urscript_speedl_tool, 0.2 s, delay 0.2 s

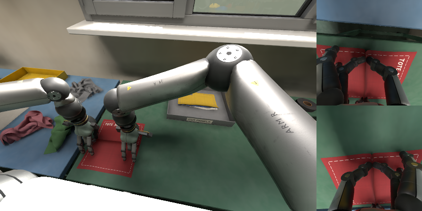R -116 550 243, 0 100 0, -16 0 -99, 0, tips 0 -1 143, 23 78 145, 0 15 144, -23 78 145. L -317 550 272, 0 100 -1, 15 0 99, 0, tips 0 1 143, 23 -77 145, 0 -15 144, -23 -77 145. Base. Camera 1373, 0 75 66, 100 0 0

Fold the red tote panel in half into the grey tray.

speedl(in_tool([0.000, -0.006, -0.141, 0.00, 0.00, 0.00]), a=5) # right
rq_move(255) # right
set_thumb([0.000, 0.000, 0.000]) # right
set_index([0.000, 0.000, 0.000]) # right
set_middle([0.000, 0.000, 0.000]) # right
set_ring([0.000, 0.000, 0.000]) # right
speedl(in_tool([-0.014, 0.003, -0.140, 0.00, 0.00, 0.00]), a=5) # left
rq_move(255) # left
set_thumb([0.000, 0.000, 0.000]) # left
set_index([0.000, 0.000, 0.000]) # left
set_middle([0.000, 0.000, 0.000]) # left
set_ring([0.000, 0.000, 0.000]) # left
set_base([0.000, 0.000, 0.00])
